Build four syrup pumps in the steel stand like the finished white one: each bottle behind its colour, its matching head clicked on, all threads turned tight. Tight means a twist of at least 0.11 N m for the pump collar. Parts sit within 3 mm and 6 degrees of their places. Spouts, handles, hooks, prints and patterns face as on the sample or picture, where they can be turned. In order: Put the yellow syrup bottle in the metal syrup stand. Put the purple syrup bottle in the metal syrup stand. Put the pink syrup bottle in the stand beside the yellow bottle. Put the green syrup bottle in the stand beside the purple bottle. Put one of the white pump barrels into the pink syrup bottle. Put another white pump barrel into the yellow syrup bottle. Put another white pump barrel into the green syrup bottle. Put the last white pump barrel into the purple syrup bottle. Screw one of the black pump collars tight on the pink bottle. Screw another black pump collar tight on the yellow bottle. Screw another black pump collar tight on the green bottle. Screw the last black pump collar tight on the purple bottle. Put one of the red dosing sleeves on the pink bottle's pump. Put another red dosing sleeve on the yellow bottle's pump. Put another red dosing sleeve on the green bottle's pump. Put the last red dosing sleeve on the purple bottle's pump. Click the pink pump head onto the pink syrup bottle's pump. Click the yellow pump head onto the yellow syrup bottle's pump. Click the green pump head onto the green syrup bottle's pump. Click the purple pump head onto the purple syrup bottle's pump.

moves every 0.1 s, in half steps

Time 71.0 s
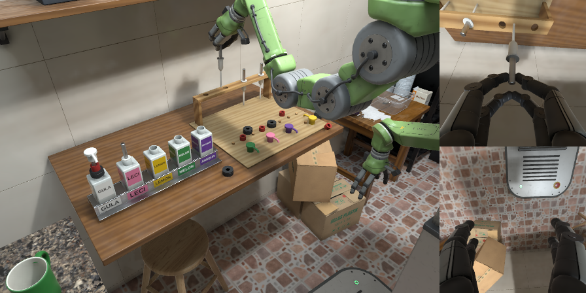C536 R643720483500600500416500446126t518426647i518574647m482574647r482426647e684622428 L499592535456573552424500435006t518509646i518487646m482494646r482504646e553600452

L448488396500478500500
L449490398498476500500
L449492398498474498500
L447492401498472498500
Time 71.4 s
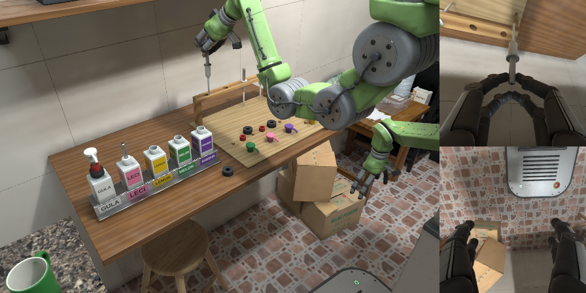C536 R643720483500600500416500446126t518426647i518574647m482574647r482426647e684622428 L487590511447573543437500422006t518509646i518487646m482494646r482504646e549603444

L447492399500470500500
L449492398500470500500
L449492398498468500500
L449490398498468500500
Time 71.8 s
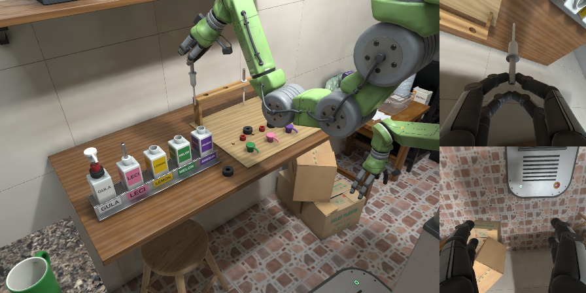C536 R643720483500600500416500446126t518426647i518574647m482574647r482426647e684622428 L477589492440573533452501412006t518509646i518487646m482494646r482504646e545604437

L449490398498470500500
L449492400498472500500
L449494400498472500500
L449496400500474500500
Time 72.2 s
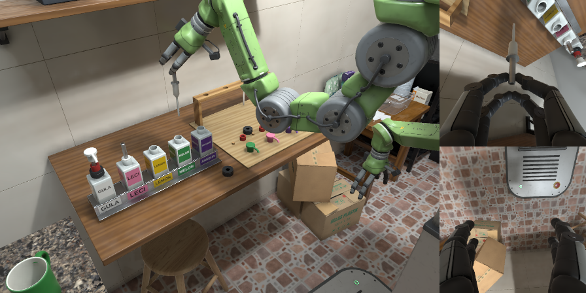C536 R643720483500600500416500446126t518426647i518574647m482574647r482426647e684622428 L466587471435573519472500404006t518509646i518487646m482494646r482504646e540604430

L449498400500476500500
L451502400500478500500
L456508409498482500500
L462514423498486502500
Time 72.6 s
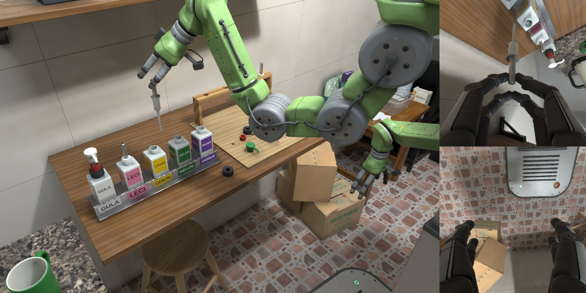C536 R643720483500600500416500446126t518426647i518574647m482574647r482426647e684622428 L453588447433574507490500401006t518509646i518487646m482494646r482504646e535604422

L474520447500490502500
L487522469
L498514486
hold
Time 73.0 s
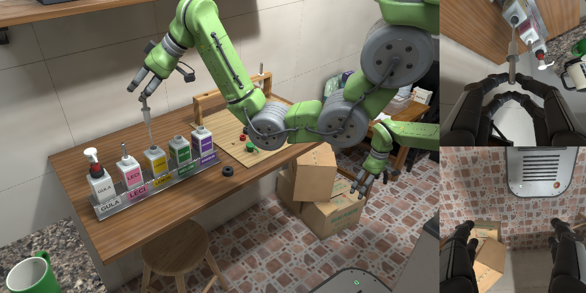C536 R643720483500600500416500446126t518426647i518574647m482574647r482426647e683622428 L449592439432573504494500400006t518509646i518487646m482494646r482504646e535607417

L504498499
hold
hold
L504504497
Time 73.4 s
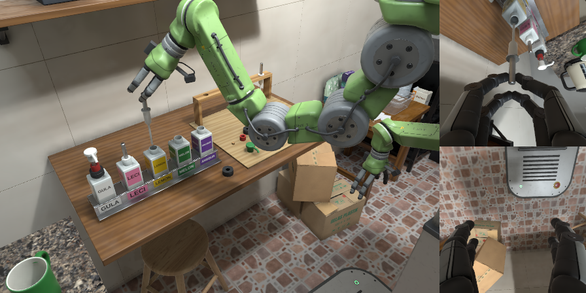C536 R643720483500600500416500446126t518426647i518574647m482574647r482426647e684622428 L449592439432573504494500400006t518509646i518487646m482494646r482504646e535607417

L506510497
L506522497502500502500
L504532499
L504540497
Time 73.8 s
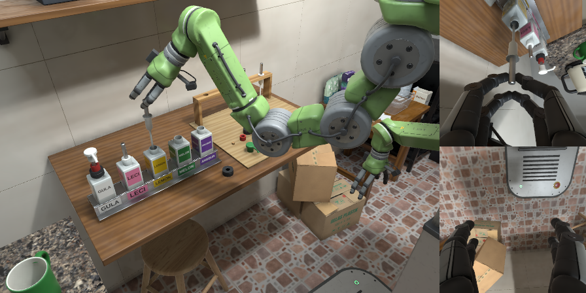C536 R643720483500600500416500446126t518426647i518574647m482574647r482426647e684622428 L450598439431573505494501400006t518509646i518487646m482494646r482504646e537611416

L504544497
L502550500
L502556500
L504560499
